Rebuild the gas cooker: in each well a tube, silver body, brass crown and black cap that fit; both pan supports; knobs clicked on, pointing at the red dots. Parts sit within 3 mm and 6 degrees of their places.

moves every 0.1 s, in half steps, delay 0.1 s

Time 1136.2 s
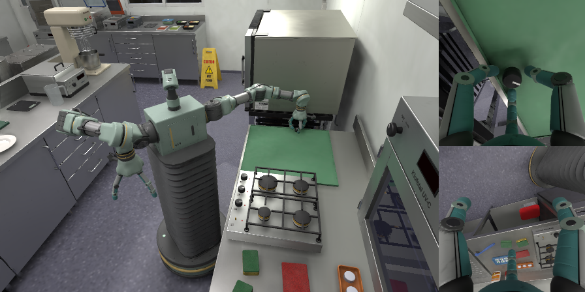C536 R414680436500600500584500554142t500418647i571541647m429541647e354629472 L620762645500600500498500400048t500531646i528484646m472484647e550693651

Lt500497499i496503499m505503499
Lt500485494i481511491m520511491
Lt500475487i469518480m532518479
L496494501t500467480i461522469m539522468
L496478499t500468480i462522469
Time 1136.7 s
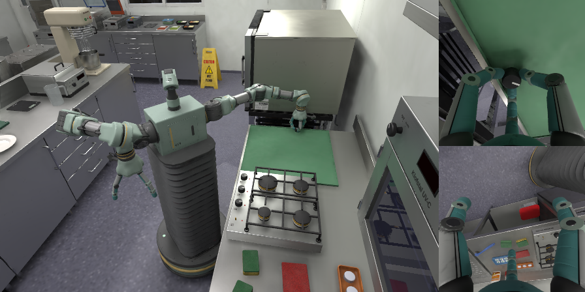C536 R414680436500600500584500555142t500418647i571541647m429541647e354629472 L620762645500600500498500400028t500521645i519488645m480489646e550693651

L494458496t500469481i464522471m538521470
L482442476t500471482i465522472m537520471
L468434452500496500500
L450438422500490500500
L438442400500482500500e478498522
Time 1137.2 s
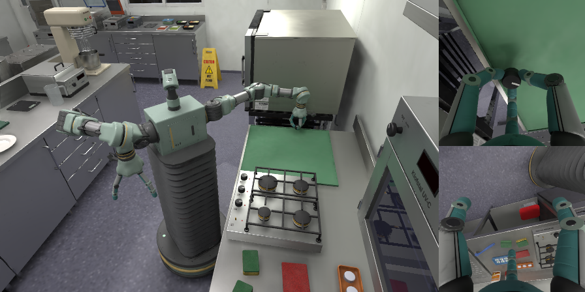C536 R414680436500600500584500555142t500418647i571541647m429541647e354629472 L616752639500600500499500400028t500521645i519488645m480489646e547691654

L430452386500472500500e484504516
L428458380500462500500e492508507
L425462379500456500500e503506497
L425466377500452500500e511508488
L425468377498452501500
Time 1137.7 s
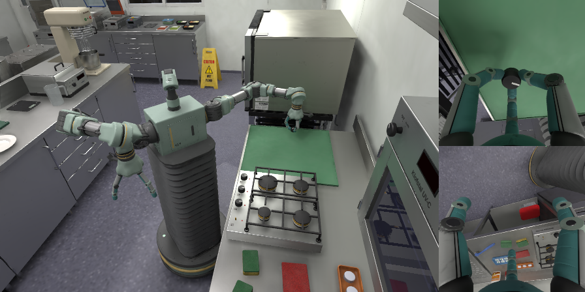C536 R414680436500600500584500554142t500418647i571541647m429541647e354630472 L603744617501600501521501402028t500521645i519488645m480489646e545692656

L425470377498452501500
L425472377499452503500
L425472377501452502500
L423474378501450502500
L425474377500450500500
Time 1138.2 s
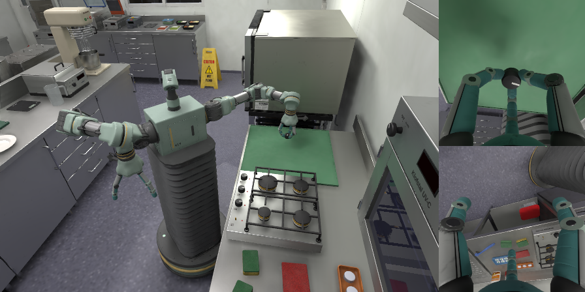C536 R414680436500600500584500554142t500418647i571541647m429541647e354630472 L588739592500600501553501415028t500521645i519488645m480489646e552691648

L423474378498450501500
L425474377498452501500
L425476377498452501500
L425476377500450500500
L425478377500450500500e548460388
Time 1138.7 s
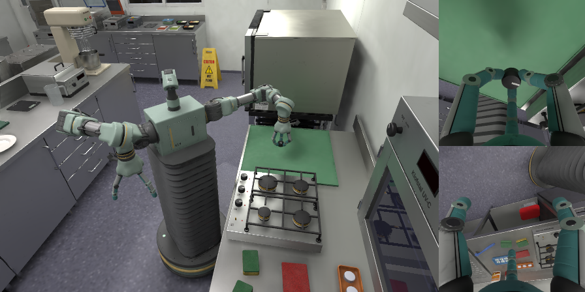C536 R414680436500600500584500555142t500418647i571541647m429541647e354630472 L573734566500600501578501438028t500521645i519488645m480489646e563687632

L423478378498450501500e544462377
L425478377498450501500t500471483i465523472m538520470e538464370
L423478378498450501500e532472364
L425480377498450501500e524474358
L425480377498450501500e515482350
